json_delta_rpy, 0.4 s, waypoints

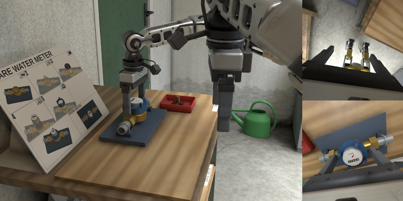R 541 -310 94, 0 0 -100, 29 96 0, 98. L 313 136 272, 0 0 -100, 0 -100 0, 110. Base. Camera 377 730 526, 10 -92 -37, -99 -10 -1

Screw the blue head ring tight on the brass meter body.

{"right": {"position": {"x": 0.2, "y": 0.2, "z": 0.4}, "rotation": {"roll": 0.1, "pitch": 0.0, "yaw": 51.5}}, "left": {"position": {"x": 0.0, "y": 0.1, "z": 0.0}}, "base": {"forward": -0.2, "left": 0.0, "turn_left": 0.0}}
